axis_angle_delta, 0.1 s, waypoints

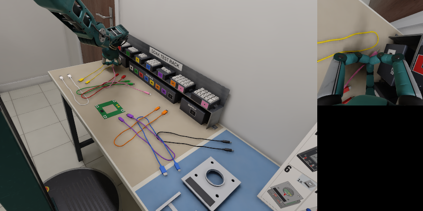R 499 387 27, 31 43 -85, 95 -17 27, 1, tips 0 -10 137, 5 3 134, -9 5 137. Base. Camera -30 -603 554, 56 57 -60, 76 -64 9

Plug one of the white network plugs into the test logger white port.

position: -1.3 -1.5 3.0; rotation: 0.00 0.00 -1.00 5.9; gripper: 0.0; thumb: 0.0 0.6 -0.4; index: -0.5 -0.3 -0.3; middle: 0.8 -0.4 -0.6
base: 0.0 0.0 0.0
